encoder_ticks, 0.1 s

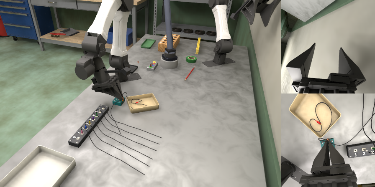R joints -45 -10 142 50 67 85, 268 -359 34, 26 28 -92, 76 -65 1, 4. L joints 10 -38 105 55 87 11, 298 244 297, 82 -18 -54, 10 98 -18, 75. Camera 980 -538 542, -78 29 -56, 34 94 1
1534,1929,3660,2616,2814,3018,4,2156,1621,3240,2678,3043,2169,75

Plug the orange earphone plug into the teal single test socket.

1525,1929,3659,2619,2816,3012,3,2156,1621,3240,2678,3043,2169,75
